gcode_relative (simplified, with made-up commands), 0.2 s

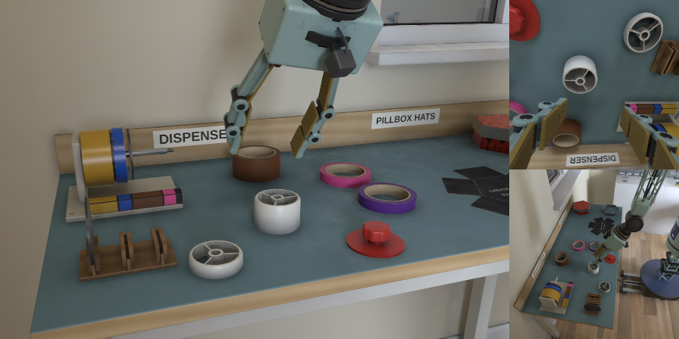R 703 434 151, 53 11 -84, 4 99 16, 89. Camera 52 663 350, 90 -28 -34, -30 -95 0

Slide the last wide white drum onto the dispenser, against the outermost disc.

G91 G1 X-16.9 Y-14.9 Z-11.4 A-5.7 B-1.8 C5.8 S89.2
